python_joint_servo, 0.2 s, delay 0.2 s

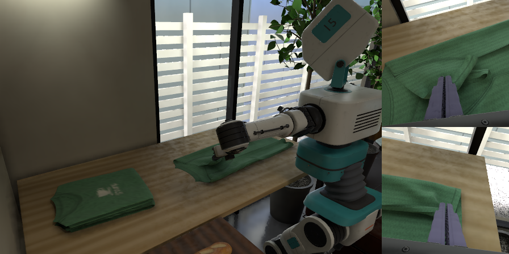R joints 95 38 -125 119 -161 60 106, 554 -136 33, 77 11 -63, 14 -99 0, 3. L joints 46 97 -81 141 7 -38 81, 418 329 48, 76 -11 -64, -14 -99 0, 3. Torso joints 310. Base. Camera -527 1028 658, 81 -47 -36, -51 -86 0
right.servo_j([1.665, 0.666, -2.176, 2.075, -2.818, 1.056, 1.842])
right.gripper.move(0.003)
left.servo_j([0.803, 1.697, -1.422, 2.467, 0.130, -0.668, 1.406])
left.gripper.move(0.003)
torso.move(0.310)
base.move(0.000, 0.000, 0.000)

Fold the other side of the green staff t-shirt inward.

right.servo_j([1.680, 0.675, -2.179, 2.083, -2.780, 1.046, 1.820])
right.gripper.move(0.026)
left.servo_j([0.802, 1.698, -1.382, 2.470, 0.258, -0.683, 1.318])
left.gripper.move(0.027)
